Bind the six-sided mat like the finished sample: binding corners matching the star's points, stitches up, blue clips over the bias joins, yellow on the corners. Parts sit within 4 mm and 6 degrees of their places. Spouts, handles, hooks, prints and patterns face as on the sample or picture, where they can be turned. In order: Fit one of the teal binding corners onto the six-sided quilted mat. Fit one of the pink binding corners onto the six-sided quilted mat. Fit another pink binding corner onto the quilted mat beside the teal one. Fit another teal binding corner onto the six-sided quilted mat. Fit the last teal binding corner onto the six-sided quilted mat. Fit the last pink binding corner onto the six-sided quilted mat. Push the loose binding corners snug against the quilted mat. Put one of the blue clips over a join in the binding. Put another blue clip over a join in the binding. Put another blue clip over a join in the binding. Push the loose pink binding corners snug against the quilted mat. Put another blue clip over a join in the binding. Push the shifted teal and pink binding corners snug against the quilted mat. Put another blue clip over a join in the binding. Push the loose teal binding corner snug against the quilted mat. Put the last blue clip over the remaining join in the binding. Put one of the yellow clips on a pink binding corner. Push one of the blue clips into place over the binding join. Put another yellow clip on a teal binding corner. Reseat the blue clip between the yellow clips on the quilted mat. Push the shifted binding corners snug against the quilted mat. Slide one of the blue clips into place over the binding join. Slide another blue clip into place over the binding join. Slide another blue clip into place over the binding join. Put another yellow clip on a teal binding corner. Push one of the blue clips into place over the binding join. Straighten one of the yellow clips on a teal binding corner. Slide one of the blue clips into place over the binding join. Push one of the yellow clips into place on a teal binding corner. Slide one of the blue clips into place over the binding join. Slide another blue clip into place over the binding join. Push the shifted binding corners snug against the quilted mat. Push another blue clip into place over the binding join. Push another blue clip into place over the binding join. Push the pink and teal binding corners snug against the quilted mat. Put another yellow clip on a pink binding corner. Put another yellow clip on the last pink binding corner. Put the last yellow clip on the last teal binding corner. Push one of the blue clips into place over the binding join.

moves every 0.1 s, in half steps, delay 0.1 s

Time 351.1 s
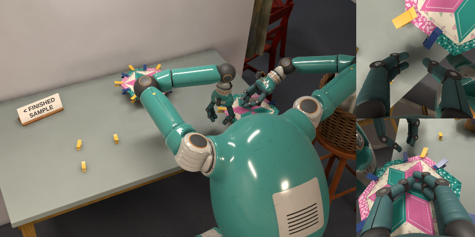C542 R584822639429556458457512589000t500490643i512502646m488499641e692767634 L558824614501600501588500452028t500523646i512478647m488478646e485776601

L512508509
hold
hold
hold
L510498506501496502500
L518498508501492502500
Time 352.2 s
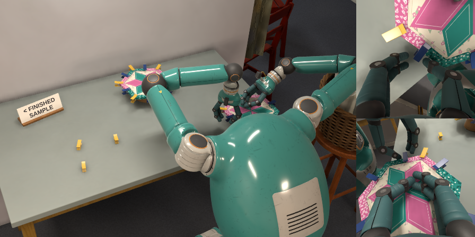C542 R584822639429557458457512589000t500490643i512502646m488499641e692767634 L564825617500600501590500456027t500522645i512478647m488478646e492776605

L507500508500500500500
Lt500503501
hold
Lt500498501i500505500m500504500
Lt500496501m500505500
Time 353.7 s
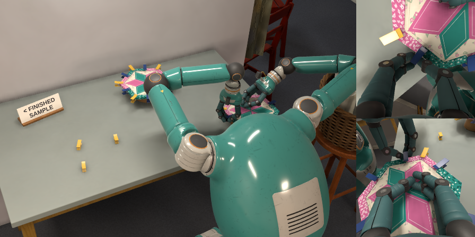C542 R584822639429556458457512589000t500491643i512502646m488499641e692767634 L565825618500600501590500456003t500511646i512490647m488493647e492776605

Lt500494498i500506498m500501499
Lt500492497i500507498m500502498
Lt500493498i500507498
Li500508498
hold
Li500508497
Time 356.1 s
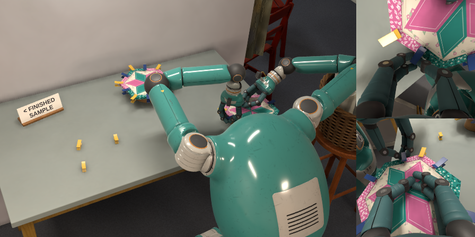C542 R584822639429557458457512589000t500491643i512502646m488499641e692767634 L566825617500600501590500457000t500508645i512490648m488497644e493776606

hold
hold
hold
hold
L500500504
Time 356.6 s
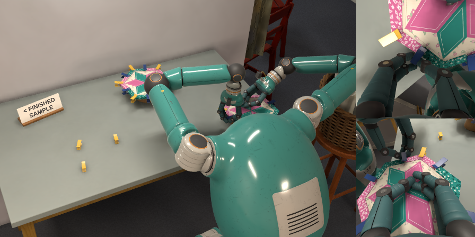C542 R584822639429556458457512589000t500491643i512502646m488499641e692767634 L566825617500600501590500457000t500508645i512490648m488497644e493776605

L501500506500498500500
hold
hold
Lt500494498i500509497
Lt500498499i500503499
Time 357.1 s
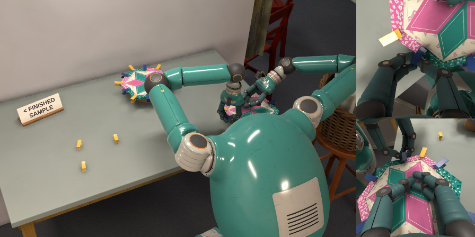C542 R584822639429557458457512589000t500491643i512502646m488499641e692767634 L566825618500600501591501458000t500508645i512490648m488497644e493776605

Rt500500499 Lt500501500i500499500m500499500
Rt500500499 Lt500502500i500498500m500497500
Rt500500499 Lt500503500i500496500m500496501
Rt500500501 Lt500504500i500495500m500495501
Rt500500501 Lt500512499i500489499m500486501
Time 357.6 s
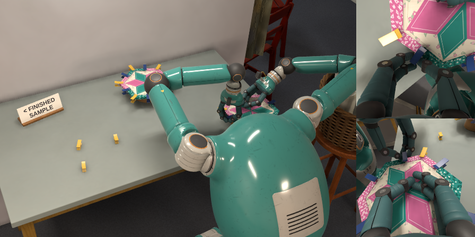C542 R584822639429556458457512589000t500490643i512502646m488498641e692767634 L566825618500600501591500458003t500511646i512487648m488494644e493776605

Lt500515499m500486501
L501502502t500516499i500493499m500488501
Lt500515501
Lt500514502i500499500m500496501
L505500502t500513503m500498501
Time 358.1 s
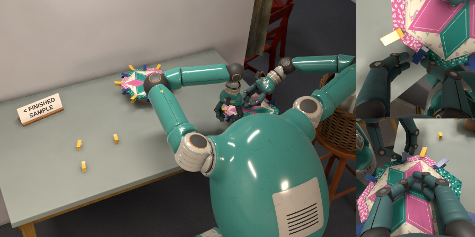C542 R584822639429557458457512589000t500490644i512502646m488498641e692767634 L565825618500600501591500458024t500520643i512478647m488480646e492776605

R508522493 L504500500t500512503
R509500495 L497502495t500511503
R511476494t500501500 L485500490t500510503
R519462490 L476490486t500506502
R527462483499500498500t500511495i500492496m500494497 L471478484500502500500t500496500
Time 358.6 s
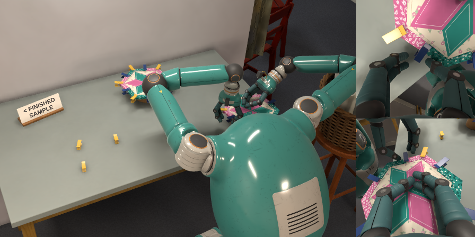C542 R586819638430557457456513589000t500490644i512502646m488504646e694768630 L563825616500600501591500458037t500532646i512478647m488478647e489776604

R526472477t500520489i500485492m500484492 L460472485498512501500t500492499
R519480476499498498500t500524485i500481489m500480489e521514475 L446474488498522501500t500491499
R510490485t500516491i500487493m500487494e510508485 L423486487498532501500
R502496495t500508496i500492496m500493497e504500495 L401498485500542500500
Rt500501500i500498499m500499500e501504502 L388504483500548500500e408500418
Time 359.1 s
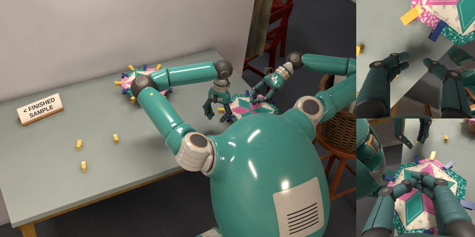C542 R592813633431558457456514589000t500497641i512499644m488500644e698770624 L548819613500600500581500441029t500524646i512478647m488478647e474776593

Rt500495502i500503501m500503502 L383504481498552501500e412490404
Rt500495502i500503501m500504502 L383506481498552501500e421502400
Rt500496501 L383506481500554500500
L383504481500554500500
Rm500501500 L383502481499554503500
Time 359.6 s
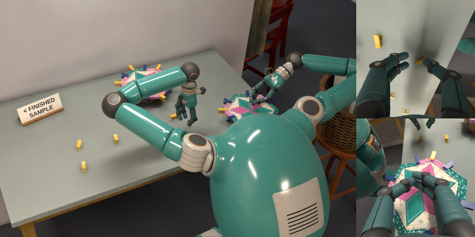C542 R591813633431558456456514589000t500493643i512502646m488504646e698771625 L517820608500600501545500411028t500523646i512478647m488478647e453777566

Rt500503498i500497498m500496498 L381504482499552503500
Rt500514493i500489495m500488494 L382504484498552501500
Rt500522486i500482490m500481489 L382504484500554500500
Rt500519488i500484491m500484491 L384506483501554502500
Rt500511494i500490495m500490495 L383508481501554502500e497482420
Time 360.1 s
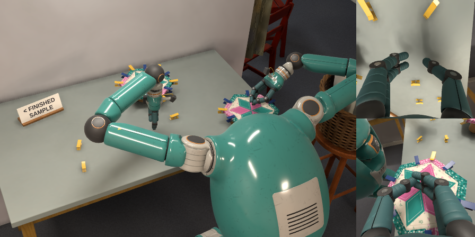C542 R591813633431558456456514589000t500497640i512499644m488500644e698771625 L485821604500600500499500400028t500523646i512478647m488478647e446777539

Rt500503498i500496498m500496498 L384508483501552502500
Rt500497501i500501501m500501501 L383508481501554502500
Rt500494503i500504502m500504502 L383510481499554503500
L384510483499552503500
Rt500496502i500503501 L382514484500554500500
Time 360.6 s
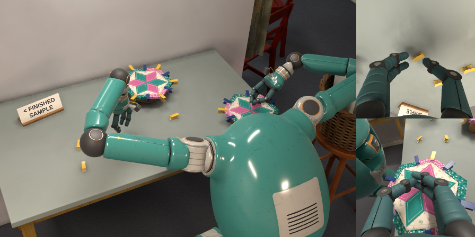C542 R591813633431558456456514589000t500494642i512501646m488502645e698770625 L453823599500600500452500412028t500523646i512478647m488478647e446773524

L386516482500554500500
Rt500503498i500498498m500497498 L385518480501552502500
Rt500514493i500489494m500489494 L398520485499546503500
Rt500523486i500482489m500481489 L416520488499538503500
Rt500520489i500484492m500484492 L446518493501526502500
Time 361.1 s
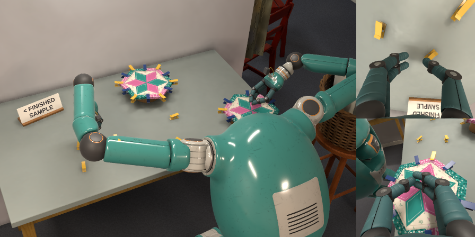C542 R591813633431558456456514589000t500495641i512501645m488501644e698770625 L424828595500600500419500441028t500523646i512478647m488478647e446775523

Rt500511494i500490495m500490495 L470516496501516502500
Rt500503499i500496499m500496499 L490510499
Rt500497501i500501501m500501501 L498504501
Rt500494503i500504502m500504502
Rt500495502 L500500500
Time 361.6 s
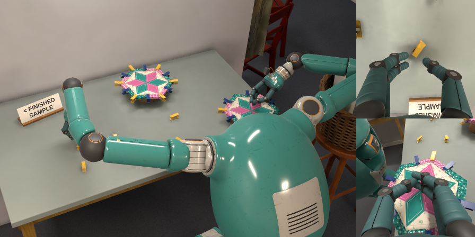C542 R591813633431558456456514589000t500495641i512501645m488501645e698770625 L419831594500600500414500450028t500523646i512478647m488478647e446776524

hold
hold
Rt500504498i500497498m500497498
Rt500515493i500489494m500489494 L499500498
Rt500524486i500481489m500481489
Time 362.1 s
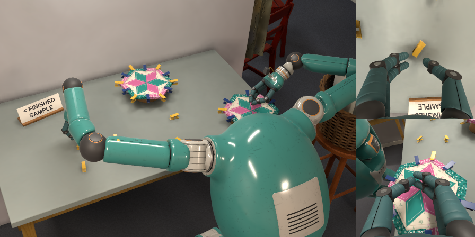C542 R591813633431558456456514589000t500494642i512502645m488502645e698770625 L418831594500600500414500449028t500523646i512478647m488478647e446776524

Rt500520489i500484491m500484491
Rt500512494i500490495m500490495
Rt500504498i500496498m500496498
Rt500498501i500501501m500501501
Rt500494502i500503501m500503501 L500504500
Ri500503501m500503501 L500512500500498500500
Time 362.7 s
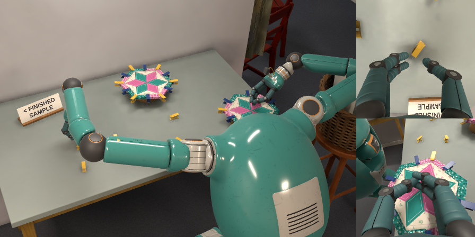C542 R591813633431558456456514589000t500496642i512502645m488502645e698770625 L418831594500600501414500449028t500523646i512478647m488478647e446776524

L500522500497498499500
L500532500
Rt500502499i500498499m500498499 L500534500
Rt500513494i500489495m500489495 L500526500
Rt500522487i500482490m500482490 L500514500
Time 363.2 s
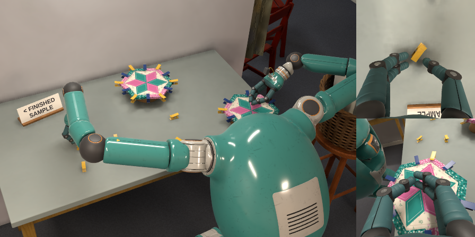C542 R591813633431558456456514589000t500493642i512503646m488503646e698770625 L418838594500600499414500449028t500523646i512478647m488478647e445778524

L500506500
Rt500512493i500489494m500489494
Rt500504498i500495498m500495498
Rt500498501i500500501m500500501
Rt500494503i500504502m500504502
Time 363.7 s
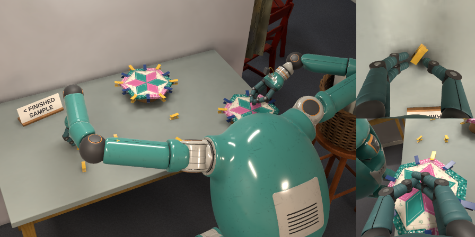C542 R591813633431558456456514589000t500497641i512500645m488500645e698770625 L418839594500600499414500449028t500523646i512478647m488478647e445779524

Rt500495502
Lt500497500i500503500m500503500
Rt500498501 Lt500495500i500505500m500505500
Rt500502500i500498499m500498499 Lt500495500i500505500m500505500
Rt500513494i500490495m500490495 L502500499t500495500i500506500m500505500
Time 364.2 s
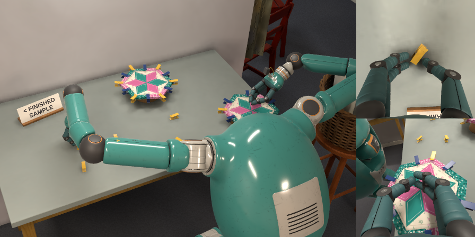C542 R591813633431558456456514589000t500492643i512504646m488504646e698770625 L418839594500600499414500449022t500520646i512480647m488481647e445779524

Rt500522488i500482490m500482490 Lt500495500i500505500m500505500
Rt500521487i500482490m500482490 Lt500495500i500506500m500505500
Rt500513493i500488494m500488494 Lt500495500i500506500m500505500
Rt500506497i500494497m500494497 Lt500495500i500506500m500505500
Rt500499500i500499500m500499500 Lt500495500i500506500m500505500
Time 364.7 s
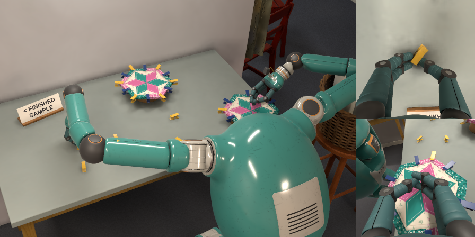C542 R591813633431558456456514589000t500498641i512500645m488500645e698770625 L419839594500600499414500449009t500514646i512487647m488487647e445778524

Rt500495502i500503501m500503501 Lt500495500i500506500m500505500
Ri500503501m500503501 Lt500495500i500506500m500505500
Rt500496501 Lt500498499i500503498m500501499
Rt500497501 Lt500495497i500505497m500502498
Rt500498501 Li500506497
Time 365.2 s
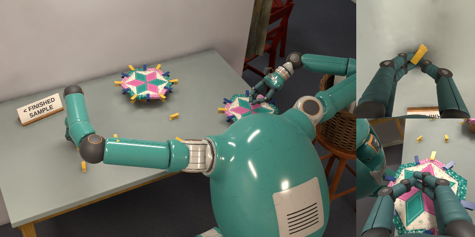C542 R591813633431558456456514589000t500493643i512503646m488503646e698770625 L419839594500600499414500449000t500510646i512491648m488494646e445778524

Rt500502499i500498499m500498499 Lt500494497i500507497m500503499
Rt500513494i500490495m500490495 Lt500495498
Rt500522488i500482490m500482490
Lt500496499i500508497
Rt500512493i500489494m500489494
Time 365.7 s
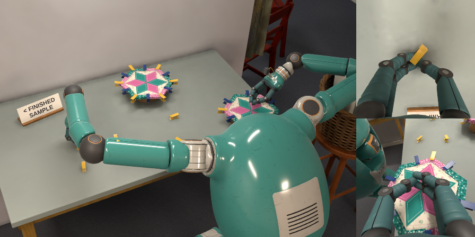C542 R591813633431558456456514589000t500496642i512501645m488501645e698770625 L419839594500600499414500449000t500508645i512491647m488496645e445778524

Rt500505498i500495498m500495498
Rt500498500i500499500m500499500
Rt500495502i500503502m500503502
Ri500502501m500502501
R500502500
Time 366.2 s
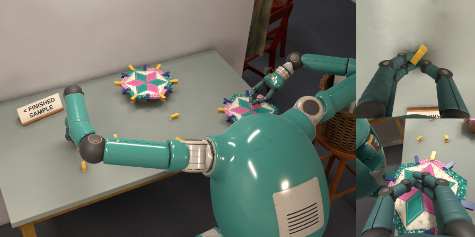C542 R591813633431558456456514589000t500494643i512503646m488503646e698770625 L419839594500600499414500449000t500508645i512491647m488496645e445778524

R501508502 L500490500
R502518504501500502500 L500476500500498500500
R502532504t500503499i500497499m500497499 L513470507
R502542504501502502500t500513493i500489494m500489494 L529472516502496499500
R501540502t500522487i500482490m500482490 L557478530502494499500
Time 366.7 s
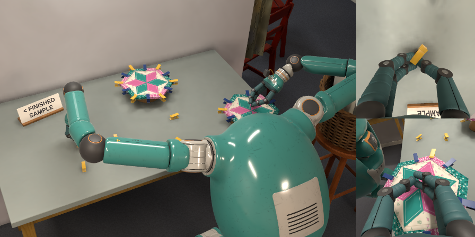C542 R592818634431557457456513589000t500494643i512503646m488503646e698770625 L420834595500600500415500448000t500508645i512491647m488496645e446777524

R500532500t500517490i500486492m500486492 L580480543501490497500
R500524500t500509495i500492496m500492496 L599480553501488497500e497504533
R502528499t500502499i500497499m500499500 L608480557501488497500e498504542
R505528497t500496501i500502501m500505503 L612480560501488497500
Rt500496501i500503501m500507504 L613482562500486496500
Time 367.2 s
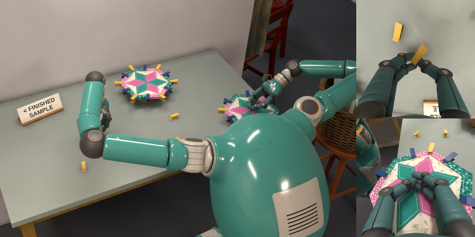C542 R591822634429556458457512589000t500496642i512501645m488498642e697770626 L444828607501600501420502440000t500508645i512491647m488496645e445779533

Rt500496501i500503501 L611482563500486496500
Rm500507505 L610480561501488497500
Rm500508505 L613480562501488497500
Rt500498501i500499500 L613480562501486497500e521506589
Ri500499500 L610482561503486496500e527500588
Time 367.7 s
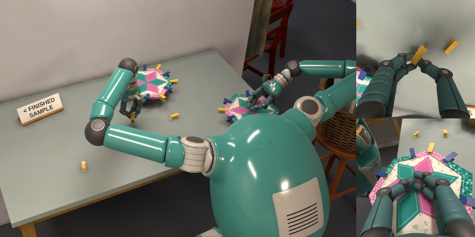C542 R591822634429556458457512589000t500492642i512504646m488498642e697770626 L474823622504600502428504431000t500508645i512491647m488496645e448783556

Rt500498501 L612480560503486496500e535496590
Rm500509505 L613484562501488497500
L613488562500488496500
Ri500499499 L613496562500486496500
Rt500498501 L613502562501486497500
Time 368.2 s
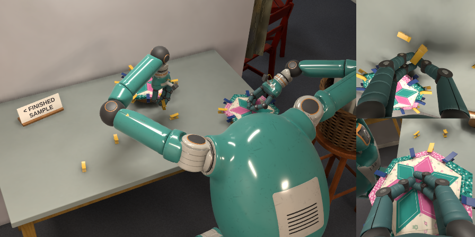C542 R591822634429556458457513589000t500491642i512503646m488498641e697769627 L501820636506600503436506423000t500508645i512491647m488496645e457783576

Rm500510506 L613508562501488497500
L613508562503488496500e574496574
Rt500498500 L613508562503486496500
L613506562501486497500
L610506561501488497500
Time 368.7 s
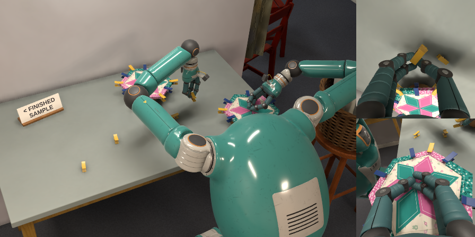C542 R591822634429556458457512589000t500490642i512502645m488498641e697770626 L535821653508600505447508415000t500508645i512491647m488496645e483783601

L612508560503488496500
L607508558504488498500
L599510553503488496500
L577510538501492497500e574490519
L555512522502494499500
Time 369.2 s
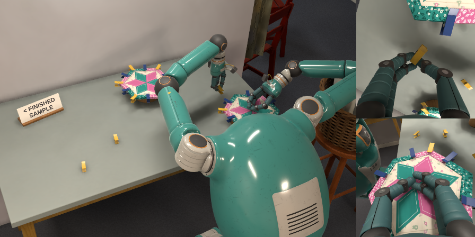C542 R591822634429556458457512589000t500490642i512502645m488498641e697770627 L561823667510599506457510410000t500508645i512491647m488496645e505782610

Rt500499501 L536512503
L521514489
L509510488
Ri500499500
Rt500499500
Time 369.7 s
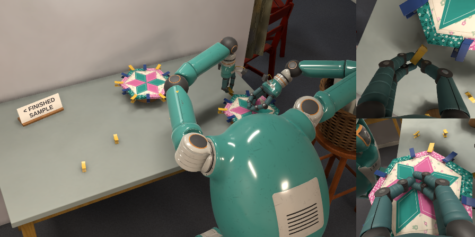C542 R591822634429556458457512589000t500489643i512502645m488497641e697770626 L570826667510599507459511409000t500508645i512491647m488496645e511782612

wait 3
L502502504t500497499i500509496
L503502505
L503502505
hold
hold
